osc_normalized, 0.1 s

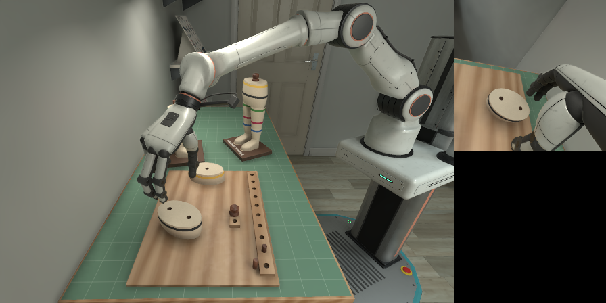R 840 -28 122, 2 1 -100, 84 54 3, 96, tips 21 7 177, 34 125 178, 9 125 178, -14 57 94, -30 55 84. Base. Camera 910 464 492, -34 -80 -50, -92 39 1

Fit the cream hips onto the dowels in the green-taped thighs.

[0.022, 0.085, -0.039, -0.001, 0.003, 0.043, -0.41, 0.000, 0.000, 0.000, 0.000, 0.000, 0.000, 0.000, 0.000, 0.000, 0.000, 0.000, 0.000, 0.000, 0.000, 0.000, 0.000, 0.000, 0.000]
